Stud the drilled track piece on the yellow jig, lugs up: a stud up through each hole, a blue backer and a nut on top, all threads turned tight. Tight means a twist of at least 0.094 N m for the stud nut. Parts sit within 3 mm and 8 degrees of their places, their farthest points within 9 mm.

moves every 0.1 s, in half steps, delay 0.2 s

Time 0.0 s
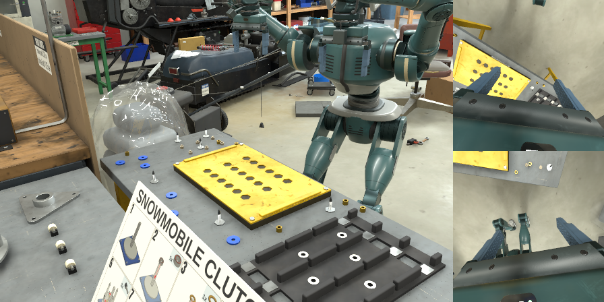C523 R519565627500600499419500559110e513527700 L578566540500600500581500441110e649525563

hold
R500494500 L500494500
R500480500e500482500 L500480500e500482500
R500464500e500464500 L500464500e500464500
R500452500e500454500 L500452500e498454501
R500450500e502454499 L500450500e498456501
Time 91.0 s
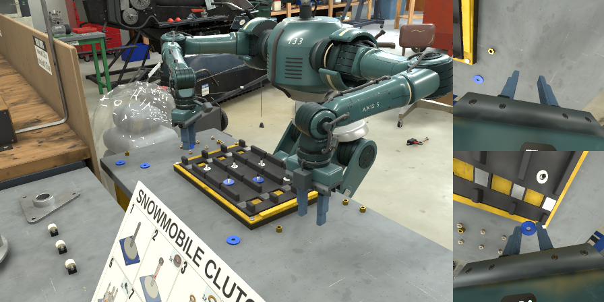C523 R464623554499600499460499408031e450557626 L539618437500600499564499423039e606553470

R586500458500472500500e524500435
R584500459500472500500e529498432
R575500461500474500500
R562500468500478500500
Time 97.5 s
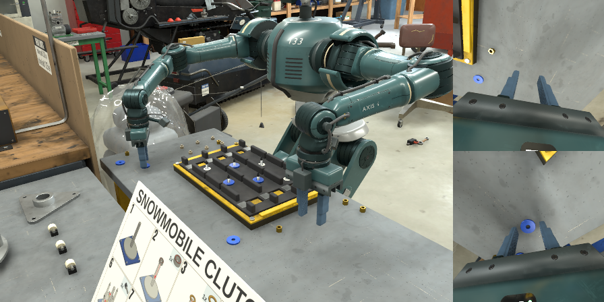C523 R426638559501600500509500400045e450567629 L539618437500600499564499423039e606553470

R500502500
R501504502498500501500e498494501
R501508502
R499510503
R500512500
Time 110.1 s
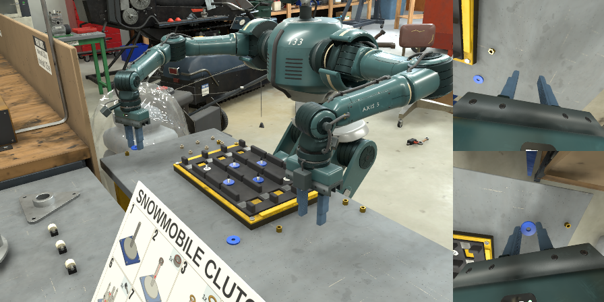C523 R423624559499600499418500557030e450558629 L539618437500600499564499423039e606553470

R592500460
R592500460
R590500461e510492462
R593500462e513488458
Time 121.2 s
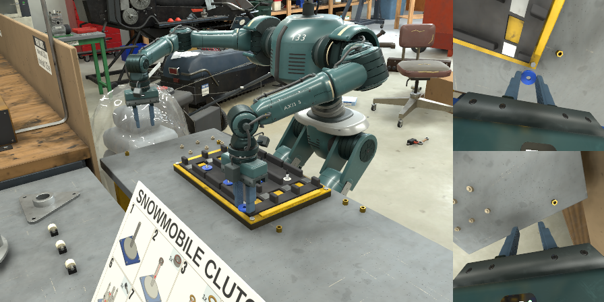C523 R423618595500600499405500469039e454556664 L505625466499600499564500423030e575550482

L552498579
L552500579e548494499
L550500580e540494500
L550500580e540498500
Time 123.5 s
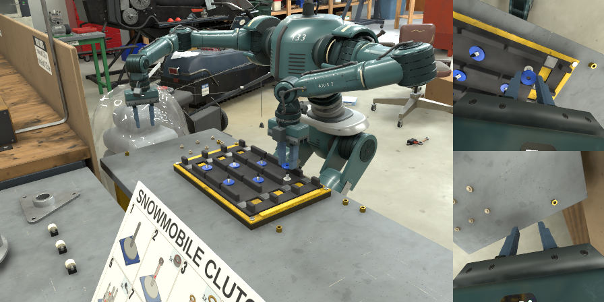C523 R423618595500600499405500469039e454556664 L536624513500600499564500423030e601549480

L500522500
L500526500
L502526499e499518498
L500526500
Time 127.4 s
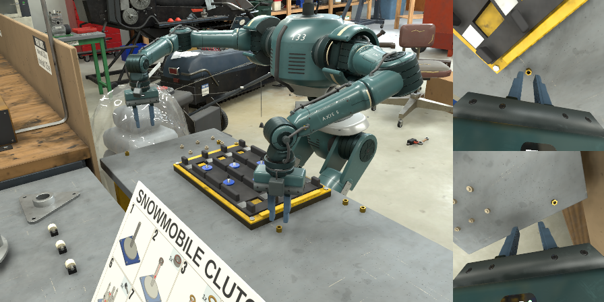C523 R423619595500600499405500469039e454556664 L524634459500600499595500470022e593554479

hold
hold
L501500502500498500500
L501502502
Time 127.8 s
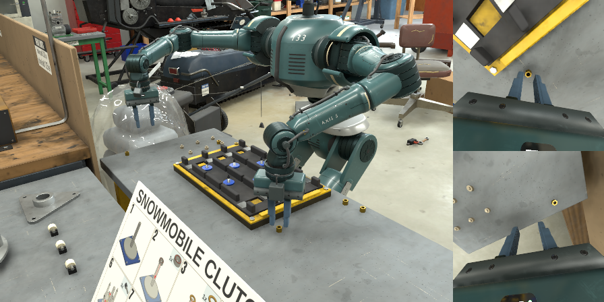C523 R423618595500600499405500469039e454556664 L524636459500600499595500470022e592555479

L499508503500496500500
L499512503
L500516500
L500520500
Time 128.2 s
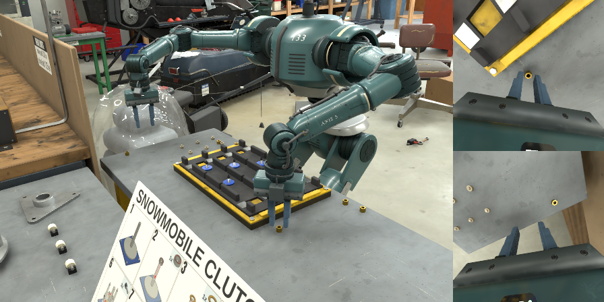C523 R423618595500600499405500469039e454556664 L524636459500600499596500472022e592555479

L500516500
L500508500
hold
hold
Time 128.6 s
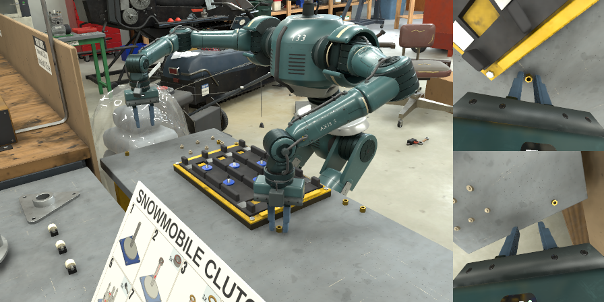C523 R423618595500600499405500469039e454556664 L524640459500600499596500472022e591556479

L500500500500500500478
hold
hold
hold
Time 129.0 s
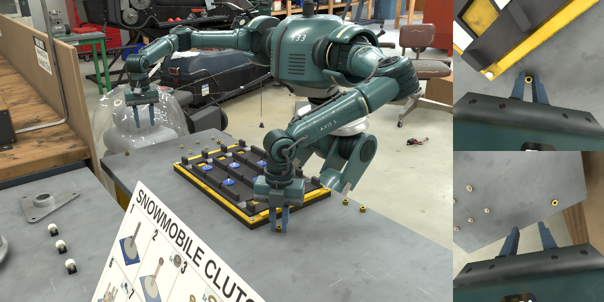C523 R423618595500600499405500469039e454556664 L524640459500600499596500472013e591556479

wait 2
L499492503500498500500
L495482509500494500500
L484460526500484500500
L471440545500474500500
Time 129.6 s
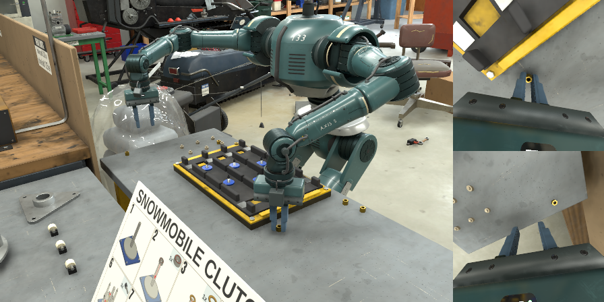C523 R423618595500600499405500469039e454556664 L524639460500600499596500473012e591556479

L461432566500464500500e484464503
L455438577500456500500
L451460582500452500500
L450480584502450499500
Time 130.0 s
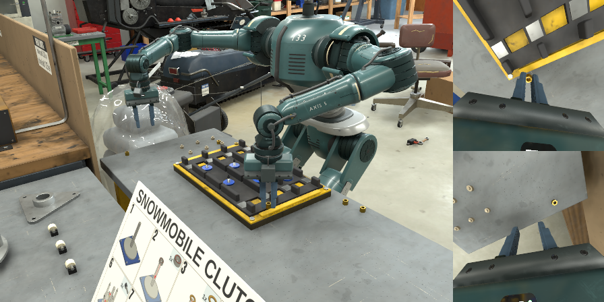C523 R423618595500600499405500469039e454556664 L519629469499600499600501490012e590552480

L450496584502450499500
L450500584500450500500
L451502582500452500500e438486515
L451500582501452502500e435484518
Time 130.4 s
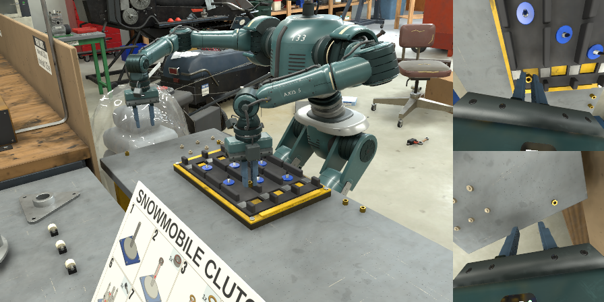C523 R423618595500600499405500469039e454556664 L507623488500600499595500530012e580548481

L455500573501456502500
L462500563501462502500
L474500542500474500500
L485502525500486500500
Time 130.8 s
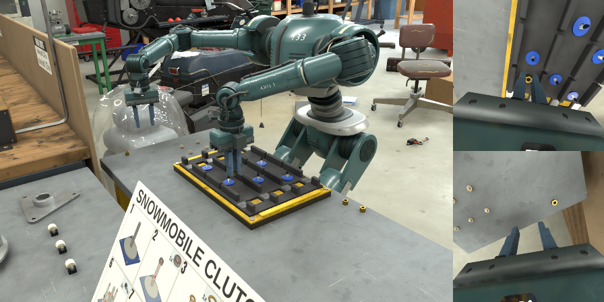C523 R423618595500600499405500469039e454556664 L497623505500600499581501559012e567545484

R500500500 L495506509
L499508503
hold
L500504500
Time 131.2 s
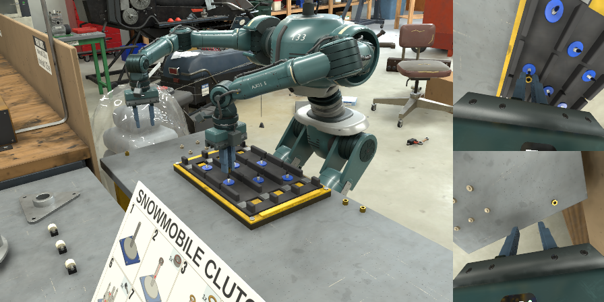C523 R423618595500600499405500469039e454556664 L494624509500600499575501566012e562545486

hold
hold
hold
hold
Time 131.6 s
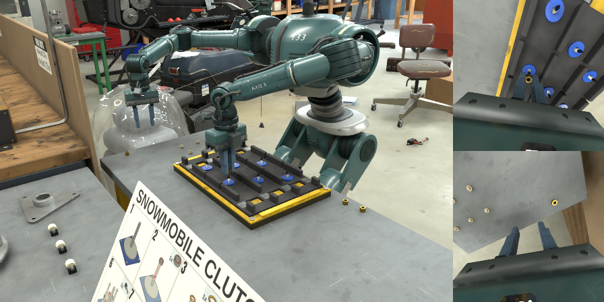C523 R423618595500600499405500469039e454556664 L494625509500600499575501566012e562546486

hold
L502504499
L502510499
L500516500
L500520500
L500522500
L500520500500498500500
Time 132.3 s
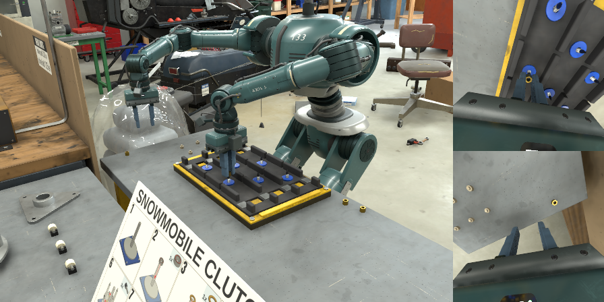C523 R423618595500600499405500469039e454556664 L494627509500600499575501566012e562547486

L500514500
L500508500500504500500
L501502497500530500500e498500501
L501502497500560500500
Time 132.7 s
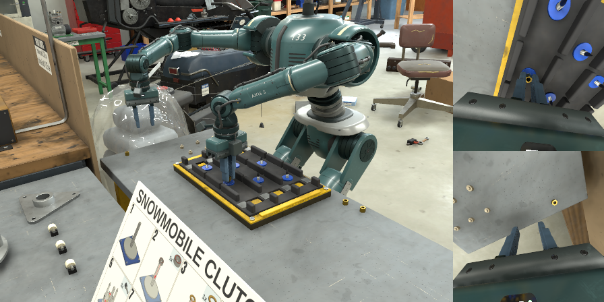C523 R423618595500600499405500469039e454556664 L494630510500600499575501567012e561549486

L501502497500588500500
L501502497500606500500e502502499
L501502497500614500500
L501502497499616498500
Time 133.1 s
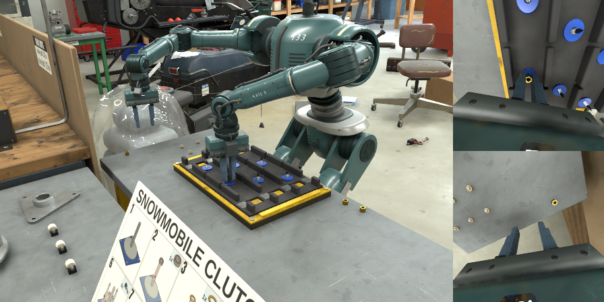C523 R423619595500600499405500469039e454556664 L495630510499600499597501524012e561549486

L501502497499616498500e502504499
L501502497500616500500
L501502497500616500500
L501502497499616498500e502502499
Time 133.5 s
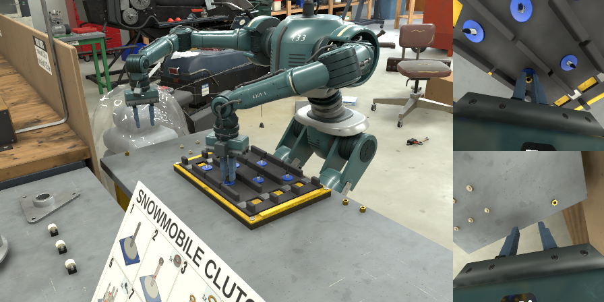C523 R423618595500600499405500469039e454556664 L495630510499600499589500454012e561550486

L501502497499616498500
L501502497499616498500
L501502497500616500500e502502499
L501502497500616500500
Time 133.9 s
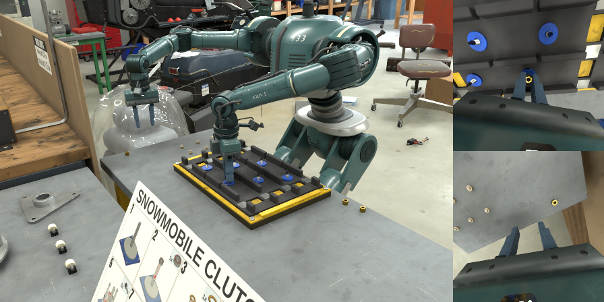C523 R423619595500600499405500469039e454556664 L495630510499600499515500401012e562551486

L501502497499616498500
L501502497499614498500e502502499
L501502497500614500500
L501502497498616501500
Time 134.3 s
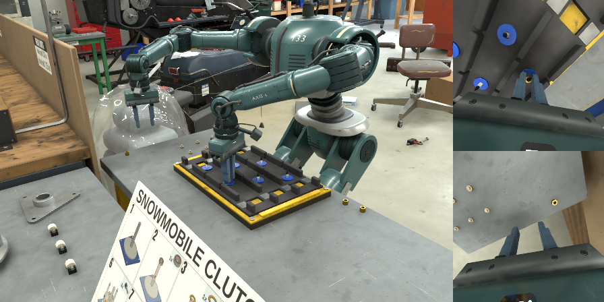C523 R423618595500600499405500469039e454556664 L495630509500600500445499417012e562552485

L501502497498616501500e502500499
L499502498499616498500
L499502498499614498500
L499502498500614500500e504502498
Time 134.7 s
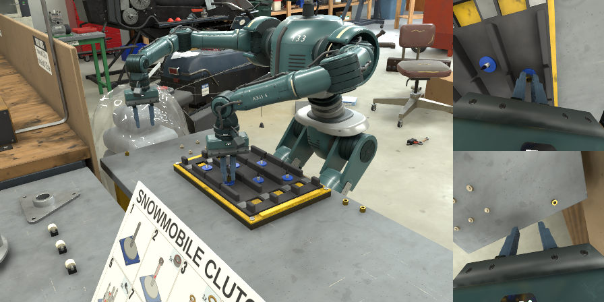C523 R423618595500600499405500469039e454556664 L495631509499600500400499496012e562553485

L501502497500614500500
L501502497500614500500
L499502498500614500500e502500499
L499502498500612500500
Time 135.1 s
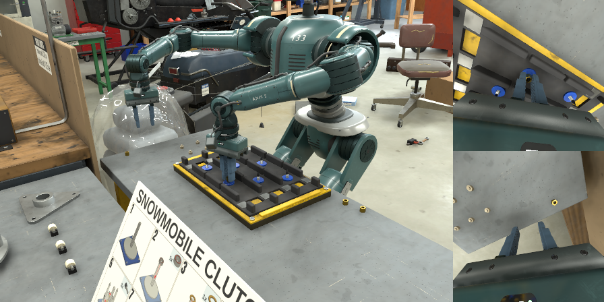C523 R423618595500600499405500469039e454556664 L495631509500600499429500571012e562554485

L499502498500598500500
L499502498500580500510
L499502498500546500507
L499502498500510500500
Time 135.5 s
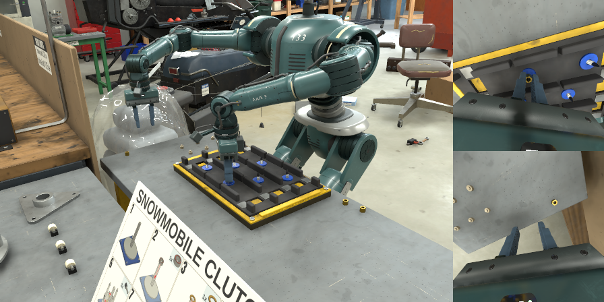C523 R423618595500600499405500469039e454556664 L495631510500600499497501600012e562554485

L500500500500466500500e498494501
L501498502500430500500
L500498500500404500500
L500500500500392500500e498498501
